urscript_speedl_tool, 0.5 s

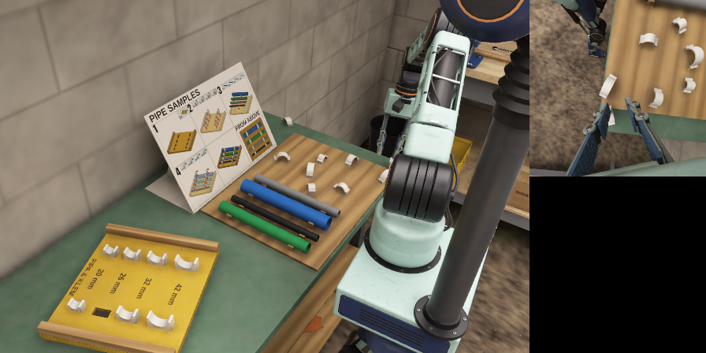R 396 856 1254, -13 98 -14, -97 -10 20, 34. Base. Camera 943, 1 61 79, 100 -2 0

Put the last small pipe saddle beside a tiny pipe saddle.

speedl(in_tool([-0.071, -0.055, 0.000, 0.00, 0.01, 0.00]), a=5)
rq_move(192)
set_base([0.000, 0.000, 0.000])
